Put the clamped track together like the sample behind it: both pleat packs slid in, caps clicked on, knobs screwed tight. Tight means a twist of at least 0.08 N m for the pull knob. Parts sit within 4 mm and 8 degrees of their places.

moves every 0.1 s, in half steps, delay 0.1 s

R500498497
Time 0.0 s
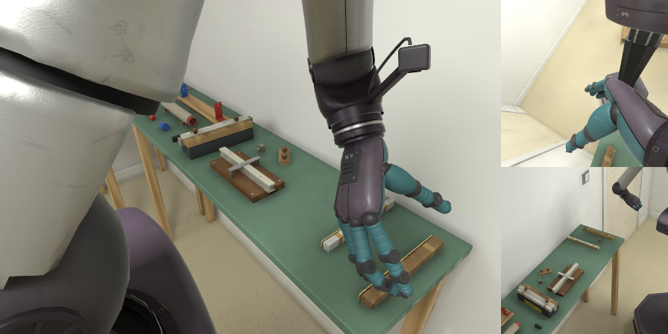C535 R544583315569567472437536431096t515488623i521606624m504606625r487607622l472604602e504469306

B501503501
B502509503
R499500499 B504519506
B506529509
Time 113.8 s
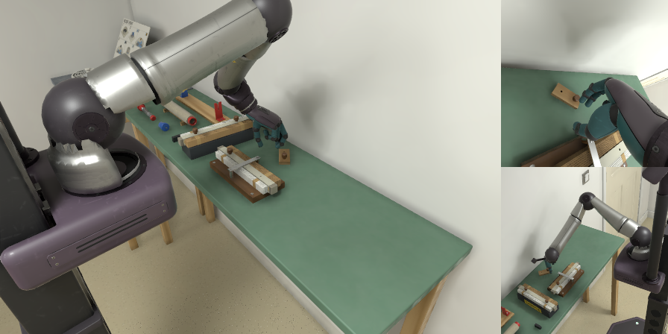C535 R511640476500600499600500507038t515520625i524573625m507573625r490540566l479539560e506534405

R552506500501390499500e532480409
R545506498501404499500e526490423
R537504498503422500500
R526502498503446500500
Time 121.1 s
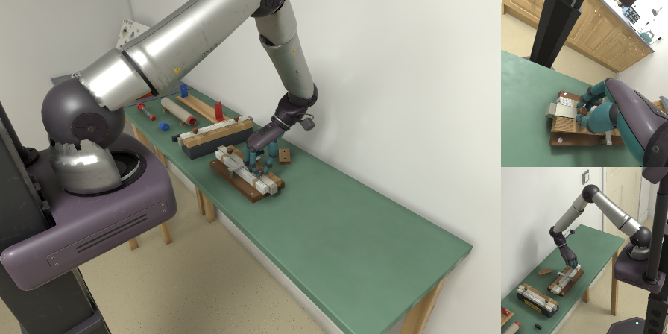C535 R501641441495600498404495472009t515536624i524560625m506561625r490543556l478542550e501523405

R499500496500544500500
R499500496500590500500
R499500493500626500500t501516495i498492497m500491496
R499500493500640500500t501517494i498491497e513460404
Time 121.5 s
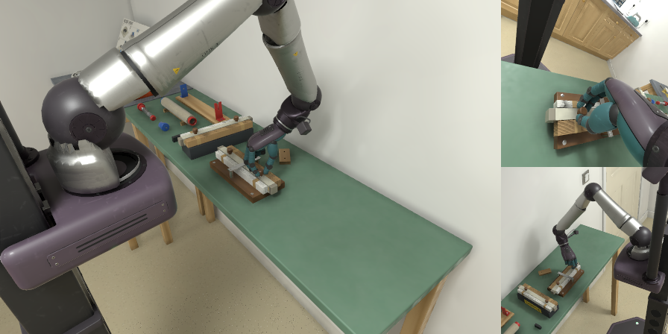C535 R501641441495600500400495508009t515536624i524559625m506561625r490543556l478542550e503521398

R497500494500644500500i498492497
R497500494500646500500
R496500496501646501500
R496500496503644500500
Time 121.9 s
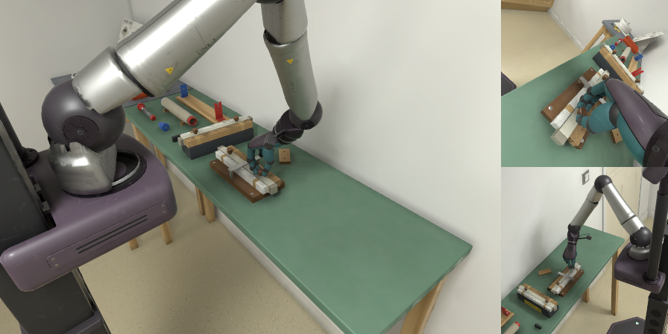C535 R501641440496600504436495577009t515535625i524559625m506560625r490543556l478542550e505514381

R496502496500628500500
R493504493497612500500
R493502493497598500500e541676280
R494500494497600500500e531708310
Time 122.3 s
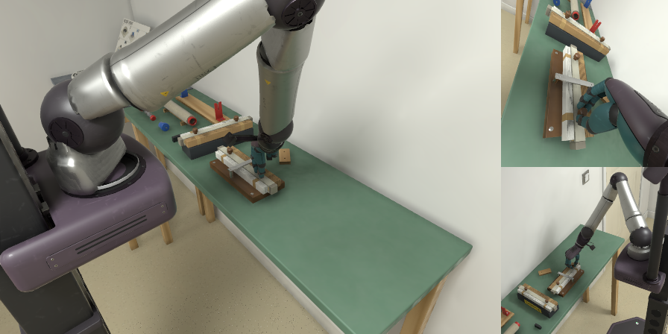C535 R500641440499600504497496600009t513536624i524558625m506561625r490543556l478542550e511526351

R497500497501610499500t505516495i498494498e524686386
R497498500503626497500e527632482
R497498503504636496500t506513496i498492497e534594570
R498498504504642496500
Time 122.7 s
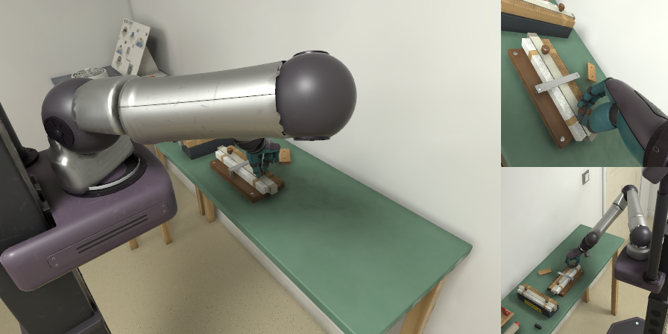C535 R499641440501600503557497582009t515538624i524561625m506563625r490543556l478542550e515550341

R498498507502646496500t502512496i498489496m499487495e534600648
R498500504500646497500
R498500504497646497500t500514495m500490496e511586664
R497500503497646497500e499532667
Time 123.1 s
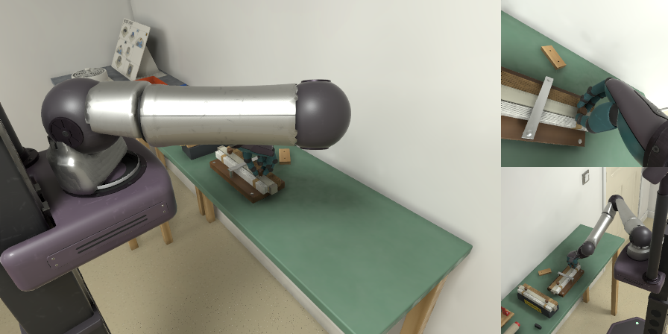C535 R500641441503600502599497516009t517536625i524560625m506560625r490543556l478542550e520565363

R499500501497646497500e488480664
R499500501497646497500
R500500503497646497500
R501500501496646498500
